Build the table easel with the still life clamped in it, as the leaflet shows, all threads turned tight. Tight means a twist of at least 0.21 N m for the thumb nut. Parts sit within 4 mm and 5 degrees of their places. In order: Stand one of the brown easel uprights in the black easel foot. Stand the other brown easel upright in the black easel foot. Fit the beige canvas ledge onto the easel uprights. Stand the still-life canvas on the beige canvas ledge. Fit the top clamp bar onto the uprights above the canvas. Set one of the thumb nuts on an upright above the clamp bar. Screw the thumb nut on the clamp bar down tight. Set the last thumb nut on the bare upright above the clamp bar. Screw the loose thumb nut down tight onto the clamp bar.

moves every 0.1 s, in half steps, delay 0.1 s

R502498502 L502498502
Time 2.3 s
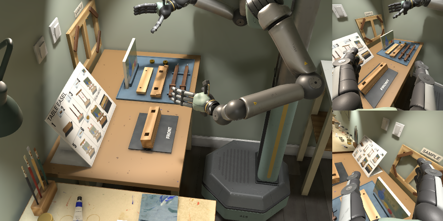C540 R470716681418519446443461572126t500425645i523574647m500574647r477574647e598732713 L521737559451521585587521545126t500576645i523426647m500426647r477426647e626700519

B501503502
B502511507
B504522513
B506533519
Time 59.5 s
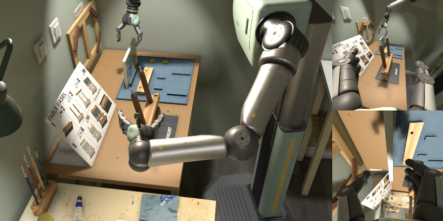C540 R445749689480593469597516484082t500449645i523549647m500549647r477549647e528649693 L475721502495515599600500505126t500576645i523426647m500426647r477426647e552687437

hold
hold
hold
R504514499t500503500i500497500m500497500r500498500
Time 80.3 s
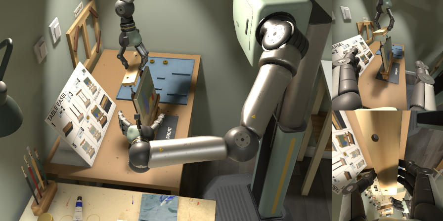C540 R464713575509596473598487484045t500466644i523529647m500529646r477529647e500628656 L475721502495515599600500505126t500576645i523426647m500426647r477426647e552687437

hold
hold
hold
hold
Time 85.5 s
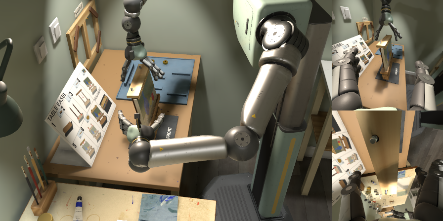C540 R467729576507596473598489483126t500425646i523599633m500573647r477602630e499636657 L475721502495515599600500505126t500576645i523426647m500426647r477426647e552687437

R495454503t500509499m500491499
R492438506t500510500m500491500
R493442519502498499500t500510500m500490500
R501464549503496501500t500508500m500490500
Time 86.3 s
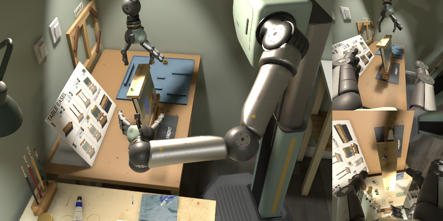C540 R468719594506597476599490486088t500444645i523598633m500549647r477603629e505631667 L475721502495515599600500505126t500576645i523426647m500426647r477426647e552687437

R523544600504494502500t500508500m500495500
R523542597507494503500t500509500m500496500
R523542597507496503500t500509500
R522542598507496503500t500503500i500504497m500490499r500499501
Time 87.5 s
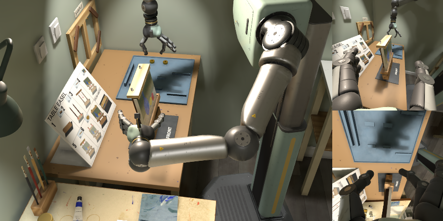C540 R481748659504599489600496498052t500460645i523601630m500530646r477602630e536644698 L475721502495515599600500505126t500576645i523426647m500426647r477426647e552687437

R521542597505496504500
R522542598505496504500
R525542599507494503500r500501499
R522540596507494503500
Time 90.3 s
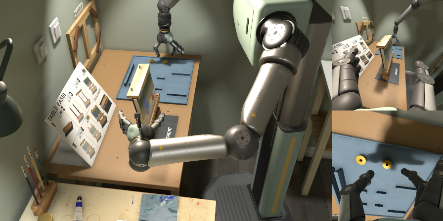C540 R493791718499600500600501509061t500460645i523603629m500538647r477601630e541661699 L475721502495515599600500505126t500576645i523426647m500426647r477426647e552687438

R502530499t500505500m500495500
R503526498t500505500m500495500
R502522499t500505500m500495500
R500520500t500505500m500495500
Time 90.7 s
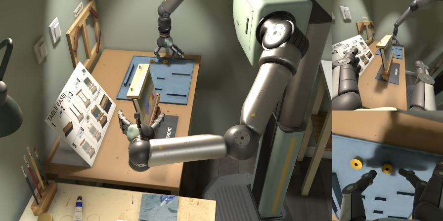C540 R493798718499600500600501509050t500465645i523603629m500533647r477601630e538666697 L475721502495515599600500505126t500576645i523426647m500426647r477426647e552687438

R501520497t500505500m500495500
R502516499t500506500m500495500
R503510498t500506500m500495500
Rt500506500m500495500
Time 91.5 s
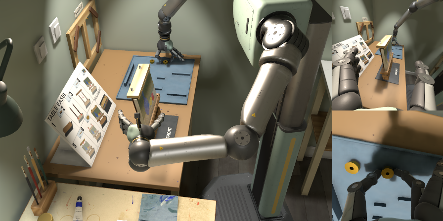C540 R493803718499600500600501509027t500477645i523603629m500521647r477601630e536670694 L475721502495515599600500505126t500576645i523426647m500426647r477426647e552687438

Rt500504498i500499501m500495498r500501499
Rt500510496i500497503m500484494r500499501
Rt500517493i500494505m500474488r500496504
Rt500519492i500493506m500471487r500493506
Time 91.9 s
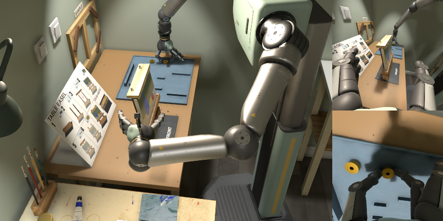C540 R493803718499600500600501509023t500479645i523601630m500520646r477600631e536670694 L475721502495515599600500505126t500576645i523426647m500426647r477426647e552687438

R502494499i500493505r500492506
R502478499i500494505
R502458499i500493505r500494504
R500438493498496501500i500493504r500494504
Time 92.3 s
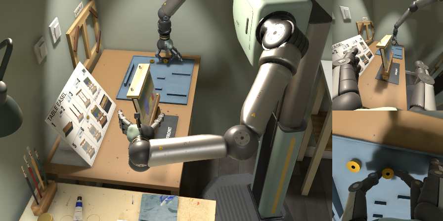C540 R492800718499600501600501509022t500480645i523593637m500519646r477592638e536669695 L475721502495515599600500505126t500576645i523426647m500426647r477426647e552687438

R497424481496490501500i500495503r500494504
R492418455491478501500i500495503r500495503
R485420431486464504500i500494503
R480424412482454505500
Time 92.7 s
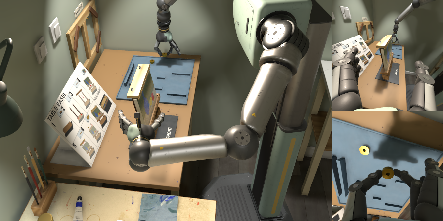C540 R491784711498600496598503521022t500480645i523586641m500519646r477586642e543659701 L475721502495515599600500505126t500576645i523426647m500426647r477426647e552687438

R479430406482452505500i500496502r500498501
R478434404483450504500i500496502r500498501
R476432406483448504500
R479434406483450504500
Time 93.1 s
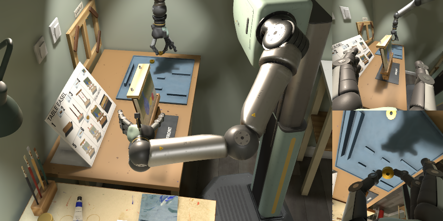C540 R486769691499599483583511555022t500480645i523580644m500519646r477583643e548654703 L475721502495515599600500505126t500576645i523426647m500426647r477426647e552687438

R479434403486450504500i500498501r500498501
R478432402488450503500
R478434404489450505500
R477434403492448506500
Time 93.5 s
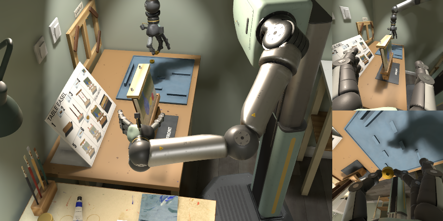C540 R481754670504596474556519581022t500480644i523578645m500519646r477582644e544651702 L475721502495515599600500505126t500576645i523426647m500426647r477426647e552687438

R478434404493450504500
R479432403494450506500e440472468
R478432402496450505500e436468461 Le495498503
R478434402499450506500e431468457
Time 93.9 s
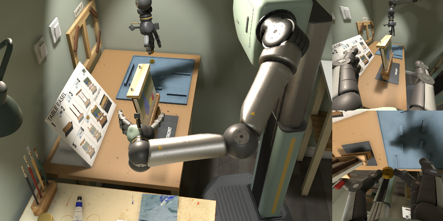C540 R476740649510596473520525595022t500480644i523578645m500519646r477582644e535647697 L475720502495515599600500505126t500576645i523426647m500426647r477426647e551686438

R479434403501452504500e430464448
R477428400501452504500e425444434
R479434403503452505500e425430420
R479434403506454506500e430426409
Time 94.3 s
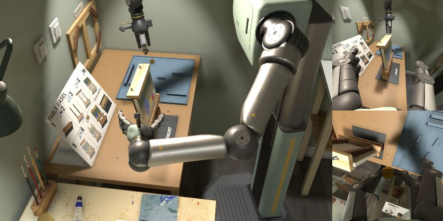C540 R471726628516596479484524596022t500480644i523578645m500519646r477582644e520638686 L475721502495515599600500505126t500576645i523426647m500426647r477426647e552687438

R478432402508454504500e436422396
R479434403508456504500e445424388
R481440410508458504500e458428386
R487464422507464503500e468446397
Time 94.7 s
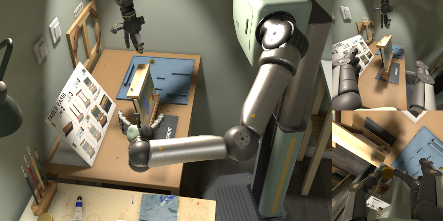C540 R466712607518598491452517586022t500480644i523578645m500519646r477582644e507621665 L475721502495515599600500505126t500576645i523426647m500426647r477426647e552687437

R495492438505472504500e474474417
R502518467502484503500
R506532491
R507524503
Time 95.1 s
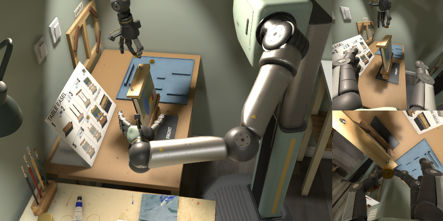C540 R464712595517599498437513576022t500480644i523578645m500519646r477582644e502614649 L475721501495515599600500505126t500576645i523426647m500426647r477426647e552687437

R505506504500500500500
R504498502
hold
hold
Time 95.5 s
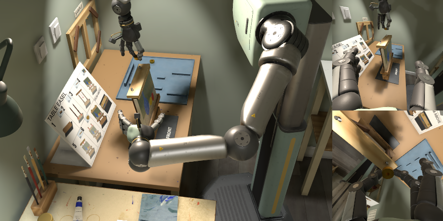C540 R465714596517599498437513576022t500480644i523578645m500519646r477582644e501615649 L475721502495515599600500505126t500576645i523426647m500426647r477426647e552687438

hold
hold
R503500505
hold
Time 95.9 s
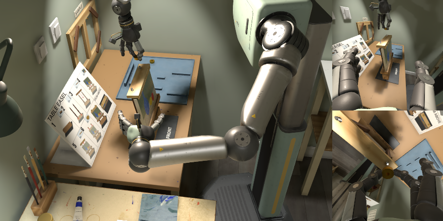C540 R465714596517599498437513576022t500480644i523578645m500519646r477582644e501616649 L475721502495515599600500505126t500576645i523426647m500426647r477426647e552687437

hold
hold
R504500502
R504504502
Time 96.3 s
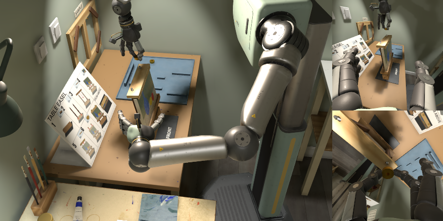C540 R465714596517599498437513576022t500480644i523578645m500519646r477582644e501616649 L475721502495515599600500505126t500576645i523426647m500426647r477426647e552687437

R503508501
R503510501
R503510501
R504508499
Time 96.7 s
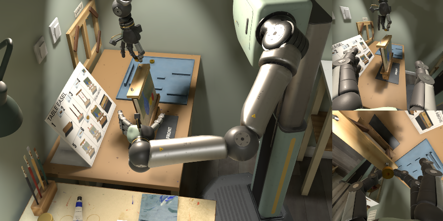C540 R465716596517598498437513576022t500480644i523578645m500519646r477582644e501617649 L475721502495515599600500505126t500576645i523426647m500426647r477426647e552687437

R504508499
R504508499
R506510501
R504510502
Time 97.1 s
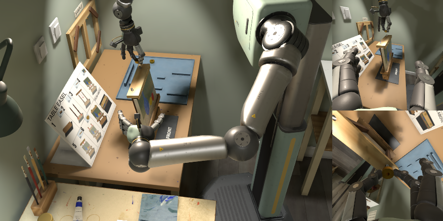C540 R465719595517599498437513576022t500480644i523578645m500519646r477582644e500618649 L475721502495515599600500505126t500576645i523426647m500426647r477426647e552687437

R504508502
R504508502
R506508501
R506510501
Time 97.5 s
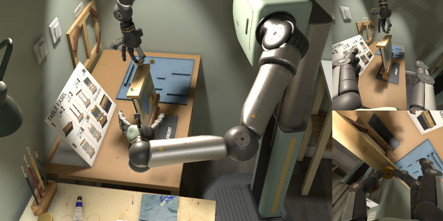C540 R466721595517599498437513576022t500480644i523578645m500519646r477582644e500619649 L475721502495515599600500505126t500576645i523426647m500426647r477426647e552687437

R504510502
R504510502
R504508502
R506508501
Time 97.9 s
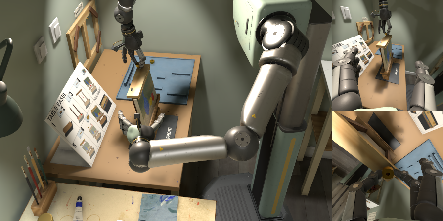C540 R466723595517599497437513576022t500480644i523578645m500519646r477582644e499621649 L475721502495515599600500505126t500576645i523426647m500426647r477426647e552687437

R506508501
R504510502
R504506502
R504498502
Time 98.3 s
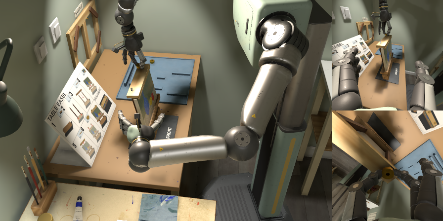C540 R466725595517599497437513576022t500480644i523578645m500519646r477582644e499622649 L475721502495515599600500505126t500576645i523426647m500426647r477426647e552687437

hold
hold
hold
hold
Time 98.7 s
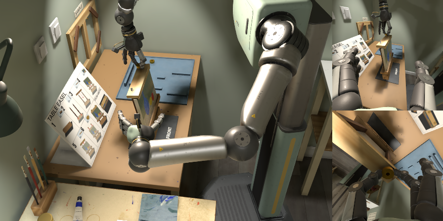C540 R466725595517599498437513576022t500480644i523578645m500519646r477582644e499622649 L475721502495515599600500505126t500576645i523426647m500426647r477426647e552687438

hold
R502498503504522499500t500519493m500470486r500499500
R501498502509548499500t500520492m500469485
R501500502513576498500r500499500
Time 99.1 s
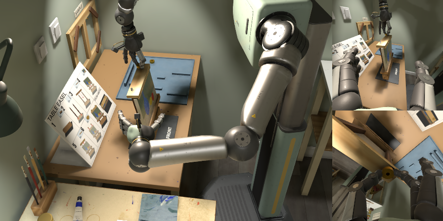C540 R466725595517599498446511583022t500480645i523578645m500519646r477581644e499622649 L475721502495515599600500505126t500576645i523426647m500426647r477426647e552687437

R504500502518598498500r500497501
R504498502519606497500
R503500501519608497500
R501500502519610497500e498504497
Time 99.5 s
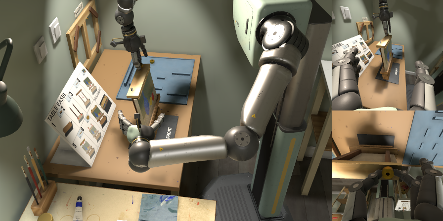C540 R467725595517599498514500599022t500480645i523578645m500519646r477578645e498626651 L475721502495515599600500505126t500576645i523426647m500426647r477426647e552687437

R501498502519610497500
R503498501521610498500e498498494
R504498502521612498500e498496494
R504498502519606497500e498498494
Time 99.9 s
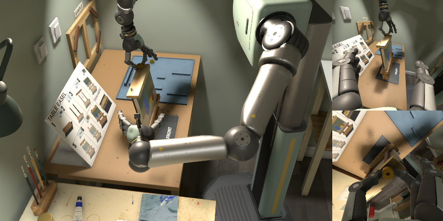C540 R466725595517599498582488555022t500480645i523578645m500519646r477578645e498627651 L475721502495515599600500505126t500576645i523426647m500426647r477426647e552687437

R501500502519610497500e497500492
R501498502519608497500
R503498501519610497500e497504495
R501498502519608497500e497500492
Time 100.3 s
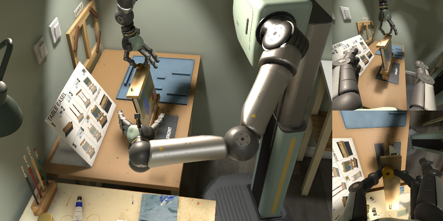C540 R466725595517599497596483476022t500480645i523578645m500519646r477578645e498627651 L475721502495515599600500505126t500576645i523426647m500426647r477426647e552687437

R501498502521610498500e497500492
R504498502521610498500e498500494
R504498502519610497500
R504498502519610497500e497500492
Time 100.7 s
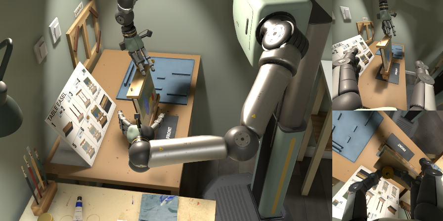C540 R466725595516599498546490412022t500480645i523578645m500519646r477578645e498627651 L475721502495515599600500505126t500576645i523426647m500426647r477426647e552687437

R501498502519608497500
R501498502521610496500e496498491
R502498503519610497500e498496494
R504498502521610498500e497500492
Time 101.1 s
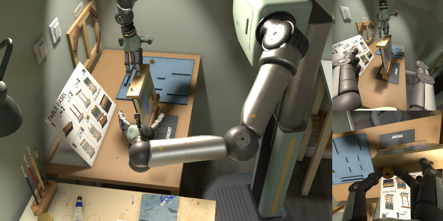C540 R466725595517599498467503406022t500480645i523578645m500519646r477578645e498627651 L475721502495515599600500505126t500576645i523426647m500426647r477426647e552687437

R504498502519610497500e498500494
R503498501519608497500
R501498502519608497500e495514496
R502498503515588497500
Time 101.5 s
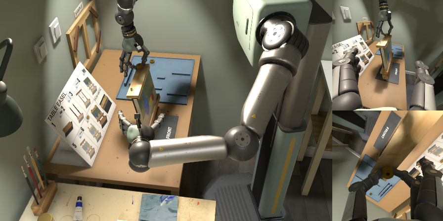C540 R466725595517599498409514461022t500480645i523578645m500519646r477578645e498627651 L475721502495515599600500505126t500576645i523426647m500426647r477426647e552687437

R504498502511562498500e498494489
R504498502506532498500
R503498501503512501500
hold
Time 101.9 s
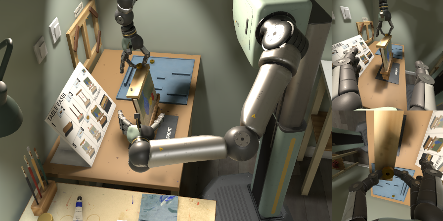C540 R466725595517599497401517500022t500480645i523578645m500519646r477578645e498627651 L475721502495515599600500505126t500576645i523426647m500426647r477426647e552687437

hold
R502498503500504500500t500515494m500476490
R502498503502508499500t500505498m500491497
Rt500499500m500500501
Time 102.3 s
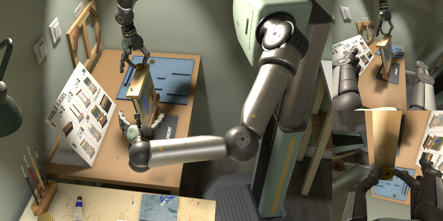C540 R466725595517599497401517502022t500480645i523578645m500519646r477578645e498627652 L475721502495515599600500505126t500576645i523426647m500426647r477426647e552687437

R503498501500502500500m500501500
R504498502500502500500
R504498502500500500500t500499500m500500499
R504498502496480501500t500497500m500502500
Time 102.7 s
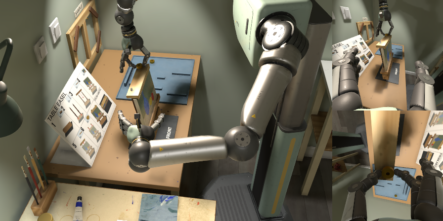C540 R466725595517599497402517504026t500478645i523578645m500522647r477578645e498628652 L475721502495515599600500505126t500576645i523426647m500426647r477426647e552687437

R501496502491456501500t500492500i500508496m500506500r500508496
R501496502488430503500t500491500i500514492m500509500r500516491e500480486
R501496502483410504500i500517489m500507500r500517490
R504496502482400502500i500515489m500503500r500515490
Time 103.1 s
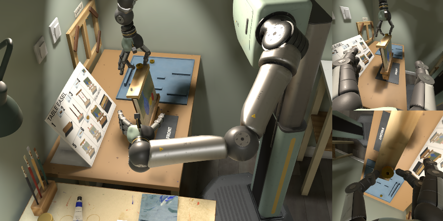C540 R466724595517599498408515464040t500471645i523587640m500528646r477588640e498625651 L475721502495515599600500505126t500576645i523426647m500426647r477426647e552687437

R504496502482398502500i500511492r500510492
R501496502481396503500i500507495r500507494e502478484
R501498502481398503500i500504497e499492491
R502498503481400503500
